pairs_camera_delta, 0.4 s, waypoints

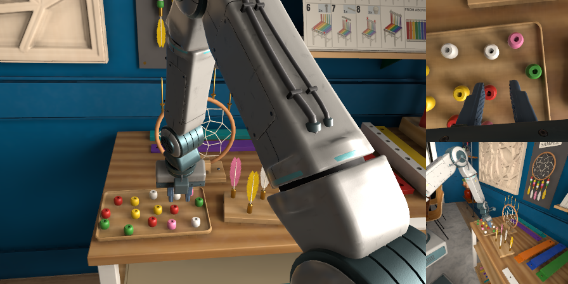R -84 136 868, -10 66 74, 99 -1 14, 30. Base. Camera 590, 5 -88 -48

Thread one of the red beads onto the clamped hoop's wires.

position x=-13 y=+26 z=+2 rotation rx=-0.3 ry=-0.3 rz=-0.1 | base forward=+0 left=+0 turn_left=+0.0
